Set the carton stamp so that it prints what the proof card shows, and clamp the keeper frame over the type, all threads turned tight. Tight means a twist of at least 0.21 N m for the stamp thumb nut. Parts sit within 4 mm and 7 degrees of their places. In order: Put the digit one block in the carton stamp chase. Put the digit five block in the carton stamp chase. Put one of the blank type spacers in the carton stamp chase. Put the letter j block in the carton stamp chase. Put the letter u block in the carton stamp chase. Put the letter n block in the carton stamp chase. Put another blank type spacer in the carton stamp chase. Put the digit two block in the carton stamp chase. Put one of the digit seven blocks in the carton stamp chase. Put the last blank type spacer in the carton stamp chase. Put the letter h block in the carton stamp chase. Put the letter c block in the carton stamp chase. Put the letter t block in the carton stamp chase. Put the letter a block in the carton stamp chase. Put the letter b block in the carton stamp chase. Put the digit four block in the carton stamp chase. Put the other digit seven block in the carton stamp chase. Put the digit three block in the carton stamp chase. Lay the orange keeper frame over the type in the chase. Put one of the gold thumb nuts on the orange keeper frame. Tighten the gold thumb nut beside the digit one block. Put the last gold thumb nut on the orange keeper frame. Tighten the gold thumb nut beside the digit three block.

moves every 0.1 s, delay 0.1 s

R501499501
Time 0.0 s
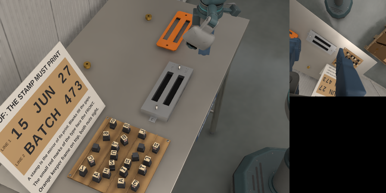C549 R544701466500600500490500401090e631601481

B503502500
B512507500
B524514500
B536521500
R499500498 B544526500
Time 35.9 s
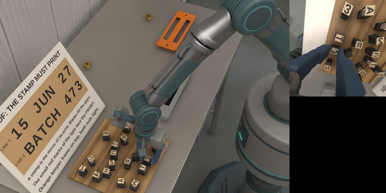C549 R501777423501600500408500540024e561643444

R501500501500500501488
hold
hold
hold
R501497501
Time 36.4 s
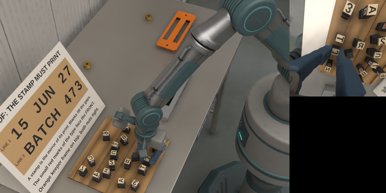C549 R501778423500600500408500540017e562643444

R501486501
R502474503500499500500
R505465514500492500500
R508465527500483499500
R512477542500468499500
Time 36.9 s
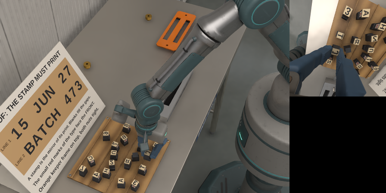C549 R501769425499600500406499535017e567638447

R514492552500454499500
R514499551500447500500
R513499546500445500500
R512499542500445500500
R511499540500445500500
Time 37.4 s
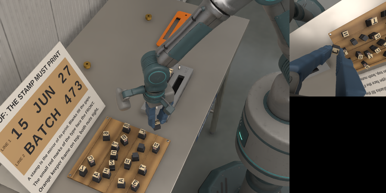C549 R508763449500600499411500454017e574631459

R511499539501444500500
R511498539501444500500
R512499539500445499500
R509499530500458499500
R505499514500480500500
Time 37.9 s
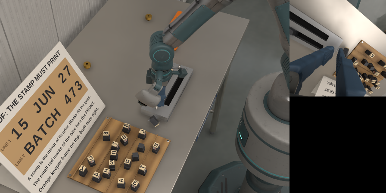C549 R514763473501600499503499400012e578629469

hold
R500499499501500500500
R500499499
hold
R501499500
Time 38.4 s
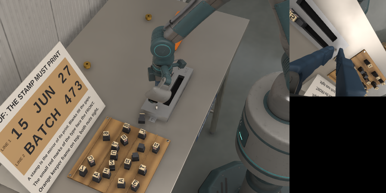C549 R515763474501600499513499401012e578628470

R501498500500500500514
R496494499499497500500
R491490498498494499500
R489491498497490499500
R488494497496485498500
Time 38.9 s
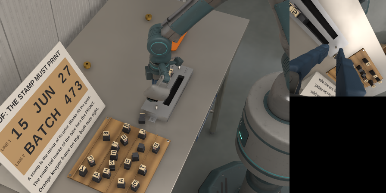C549 R512761474502600498519497402026e578629470

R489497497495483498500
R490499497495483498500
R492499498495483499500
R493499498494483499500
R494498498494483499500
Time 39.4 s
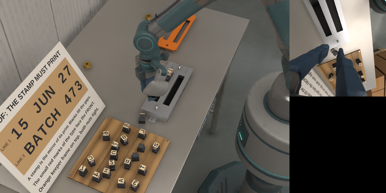C549 R506760472507599490548488413026e572632471

R494499498494483499500
R494500498494483500500
R494501498494483500500
R494501498494483500500
R494502498494483501500
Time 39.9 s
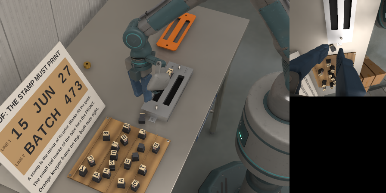C549 R502760471513597482573478436026e567636473

R495504498493483501500
R496504498493483501500
R497505499493484501500
R498506498493484501500
R499508499492484502500
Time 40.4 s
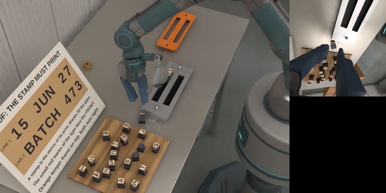C549 R499764470519595474591473469026e559642476

R499508499492484502500
R500510499492484503500
R501512499492484503500
R502512499494488502500
R502512499496492501500
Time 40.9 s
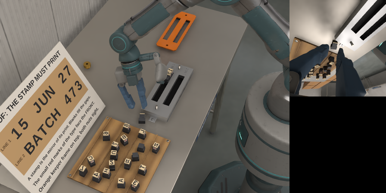C549 R499769470524591467597474498026e555646478

R501507499498496501500
R501502500
hold
hold
hold
hold
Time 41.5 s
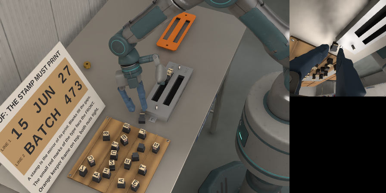C549 R499772470524591466597475504026e552649479

hold
R501499499
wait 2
R503505497
R505510495
R505513494
R504513494
R504511495
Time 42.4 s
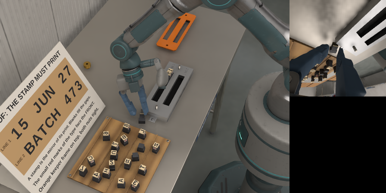C549 R500777468524591466597475504026e550651478

R504509496
R503506497
R502506497
hold
R501506497500500500486
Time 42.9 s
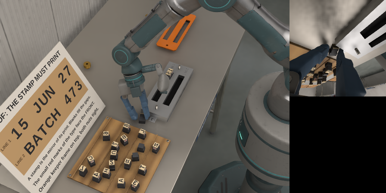C549 R501780467524591466597475504026e549652478

hold
hold
hold
hold
R502504498
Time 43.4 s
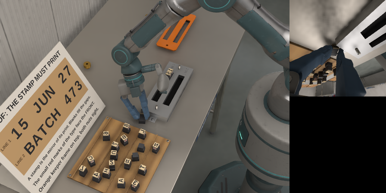C549 R501780467525590465597475504017e549652478

R502500498
R502494498
R502486498
R502475499
R501468500
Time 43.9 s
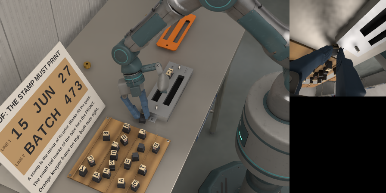C549 R501777466524591466597475504016e551650478

R501466500
R501468500
R501480500
R501493500
hold
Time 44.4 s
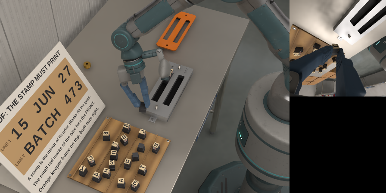C549 R501762466524591466597476504015e558643476

hold
R500499506507499500500
R499499512514498500500
R499499514517497501500
R499500514518497501500
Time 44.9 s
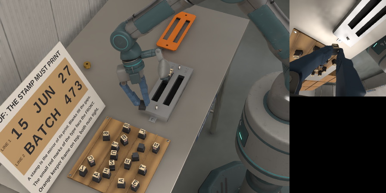C549 R501762469525594478597475502015e559642474

R499500515518498500500
R498500515518498500500
R498500515517497501500
R499500515517497501500
R499500515517497501500
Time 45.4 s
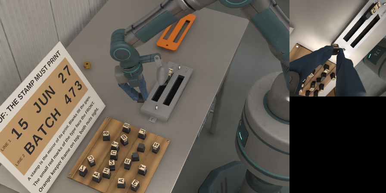C549 R500763477525597507597475499015e559642469

R499500515518498501500
R499500515518498501500
R499500516517497501500
R499500516517497502500
R499500516518498502500
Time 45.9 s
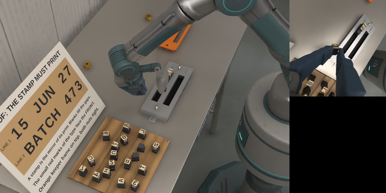C549 R498763485522590538597477496015e557643463

R499500515518498502500
R498500516517498502500
R499500516517497502500
R499500516517497502500
R499500516517498502500
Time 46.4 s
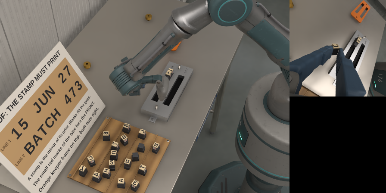C549 R497764495517572568598483494015e551649457

R499501515516498503500
R500504509510498502500
R501507503
R501512501
R501516501
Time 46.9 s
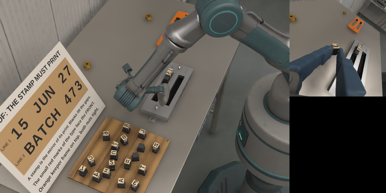C549 R496767499513558580599487494015e546655455

R501517500
R501515500
R501509500
hold
hold
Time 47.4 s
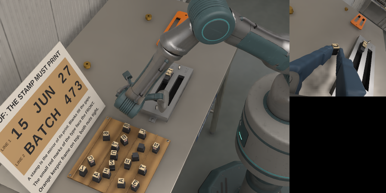C549 R496775500513558580599487494015e543659455

hold
hold
R501503500
R501507500
R501507501
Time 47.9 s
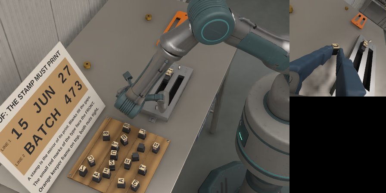C549 R496776499513559580599487494015e543660455

R501505501
R501503501
R501501500
hold
R501499500500500500517
hold
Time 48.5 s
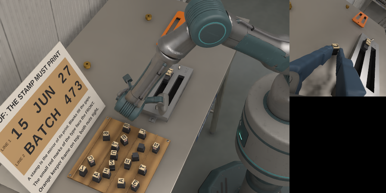C549 R496778499513559580599487494015e542662454

hold
hold
hold
R502499501
R503498500
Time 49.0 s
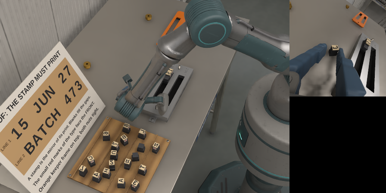C549 R496778499513559580599487494032e542662454

R502495496
R500492490
R499488485
R499485481
R498483479
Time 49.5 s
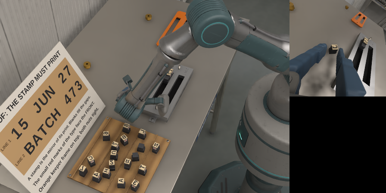C549 R496776495513559580599487494032e543660452

R498483479
R499489487
hold
hold
hold
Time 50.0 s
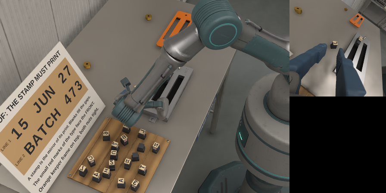C549 R495769487513559580599487494032e546658448

hold
R501499501
R501499502
hold
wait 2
R501496506494498500492
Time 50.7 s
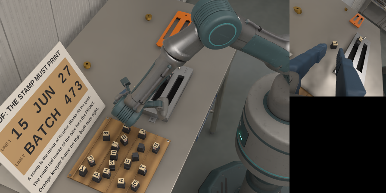C549 R495770488513559580599487494032e546658448

R502493512486495499500
R503493513480493498500
R503497510477492498500
R502500508476492498500
R502500507475492498500
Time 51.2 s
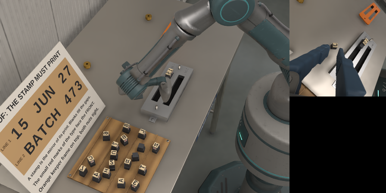C549 R496768492507580559598484509024e554647458

R501500506475492499500
R502501506475493500500
R502502507475493501500
R502503507476493501500
R502504508480495501500
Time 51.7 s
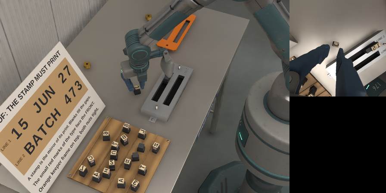C549 R496770496502598518596493529024e562639473

R501503508485496501500
R502501505492498501500
R502500501497499500500
hold
hold
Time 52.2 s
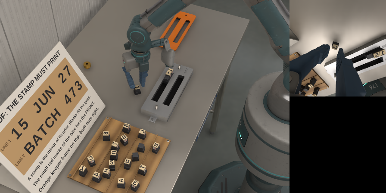C549 R497771499500600500594500534024e563640482

hold
hold
R501499499
R501499498
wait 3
R501506500
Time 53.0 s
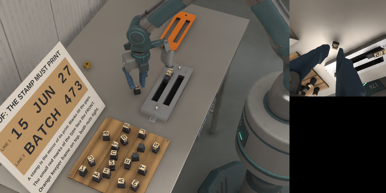C549 R497771498500600500594500534024e563640482

R501513500500501500500
R501516500
R501514500
R501511500
R500507499
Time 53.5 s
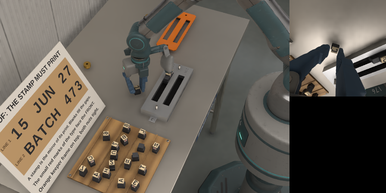C549 R497778499501600500594499533024e559643482

R500503499
R500500499500500501488
hold
R501499500
hold
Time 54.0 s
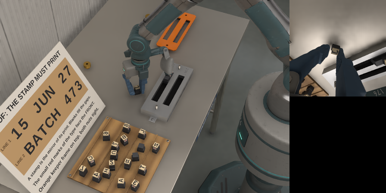C549 R496780498500600500594500533024e558644483

hold
hold
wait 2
R501497499
R501488499
R502477500
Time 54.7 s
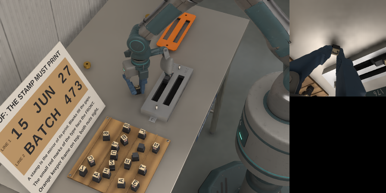C549 R496780498500600500594500533017e558644483

R506465501500503500500
R514459501500510499500
R529469504500525499500
R543486506500538499500
R547496507499541499500
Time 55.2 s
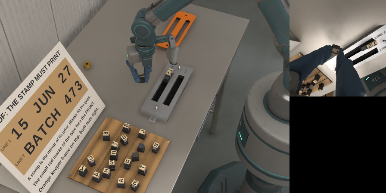C549 R505764500500600500600500507017e574632481

R543500506500536498500
R532508504500526498500
R520516502500515499500
R510517501500506499500
R504513500
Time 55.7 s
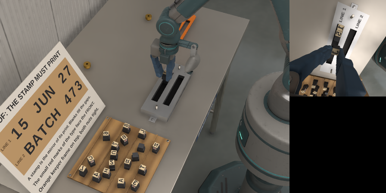C549 R522767502501600499591498459017e579630482

R501506500
R501501499
hold
hold
R497501502
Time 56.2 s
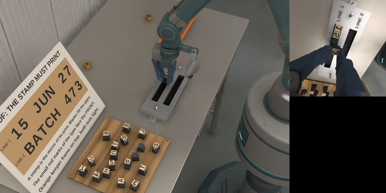C549 R523771502502600499591498458017e577631483

R495503505499501500500
R496503504
R499502501
R501503499
R502504499
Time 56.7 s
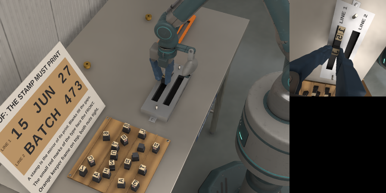C549 R521773504502600498590497457017e574633485

R501505500
R501506500
R501506500
R502505500
R501503500
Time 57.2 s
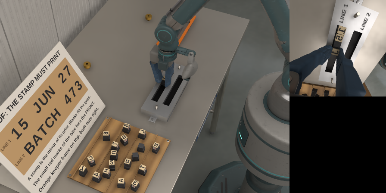C549 R521776504502600498590497457017e572634485

hold
hold
hold
R501498500500500500510
R502498499500500500507
hold
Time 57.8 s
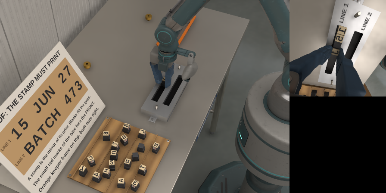C549 R521777504502600498590497457017e571634486

R501499499
hold
R501497499
R501489499
R501478498
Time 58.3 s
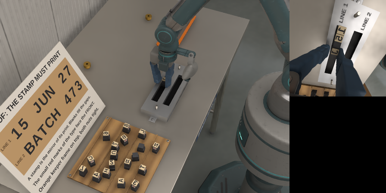C549 R521776504502600498590497457024e572634486

R495473488500499500500
R485475470501498500500
R475483454501496500500
R471492446500494500500
R469498444499494501500
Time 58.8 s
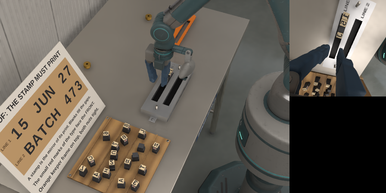C549 R515765493502600499592498460024e576630478

R469500443499493501500
R469499442499492501500
R469499442499492501500
R469499443499492501500
R469500443499492501500
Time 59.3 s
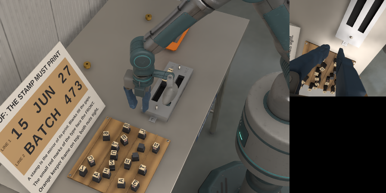C549 R498765462502600500596498473024e567636464

R470500445499493501500
R472500449499494501500
R476502456499496501500
R481506465499497501500
R487511477
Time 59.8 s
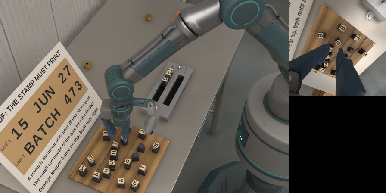C549 R481766432501600500599499485024e555647449

R494514489
R499511498
R500504500
R501500501500500501500
hold
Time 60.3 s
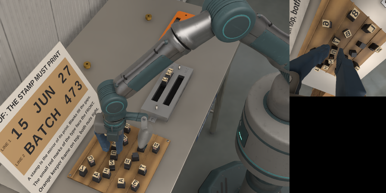C549 R478771427501600500599499486024e552650447

hold
R501504501
R501510501
R501512501
R501510501
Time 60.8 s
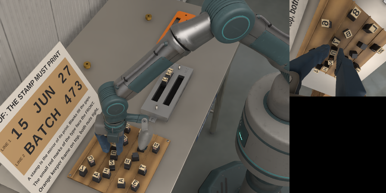C549 R478774427500600500599500486024e551652446

R501507501
R501505501
R500502501
R500500501500500500488
hold
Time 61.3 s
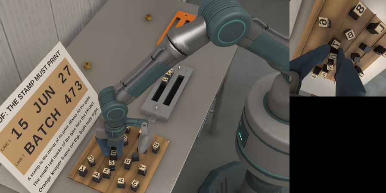C549 R478778427500600500599500486024e550653446

hold
hold
R501497500
R501487500
R502474503500501501500
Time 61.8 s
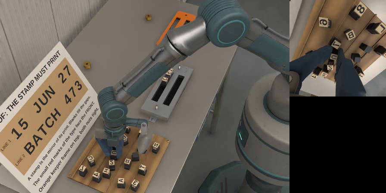C549 R477777427500600500599500486017e550653446

R506465512500507501500
R511463523500517500500
R517476536500532500500
R522491545500545500500
R522499545500552500500
